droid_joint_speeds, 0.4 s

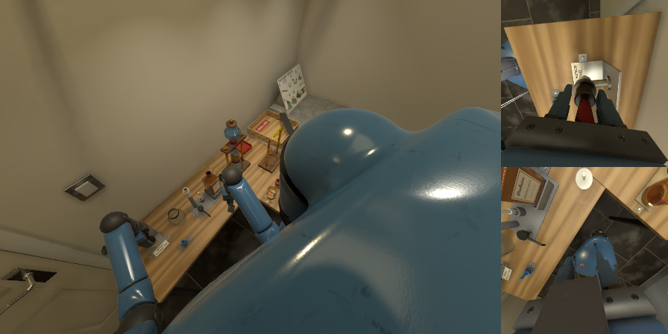R joints 11 -9 126 0 -114 29, 367 -273 184, 5 -1 -100, -64 -77 -2, 44. L joints -14 22 77 0 -99 -86, 556 99 126, 1 0 -100, 99 -17 1, 46. Torso joints 816. Base. Camera 79 -56 914, 40 -46 -79, -75 -66 0

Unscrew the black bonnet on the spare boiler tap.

[0.00, 0.00, 0.00, 0.00, 0.00, 0.00, 0.54, 0.00, 0.00, 0.00, 0.00, 0.00, 0.00, 0.79, 0.000, 0.000, 0.000, 0.000]
